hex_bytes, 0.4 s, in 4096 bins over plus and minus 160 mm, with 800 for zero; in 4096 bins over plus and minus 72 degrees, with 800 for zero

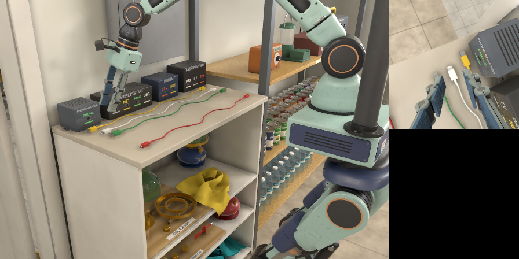R -269 360 1081, -36 93 -5, -67 -23 71, 35. Base. Camera 1315, 0 39 92, 100 0 0

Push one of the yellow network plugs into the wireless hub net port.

8198C9A7E81E85374BBE2800800800
